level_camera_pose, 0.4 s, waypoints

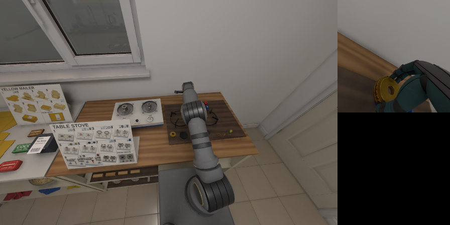R 140 610 689, 0 100 2, 31 -2 95, 51, tips 13 7 105, 20 70 105, 6 71 105. Base. Head -6 49. Camera 755, 0 75 66, 100 0 0
R535653422500600502531498595051t500500500i500500500m500500500 B500500500 E500500

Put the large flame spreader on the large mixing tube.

R535652422500600502531498595036t501525496i499488499m500486497 B499566501
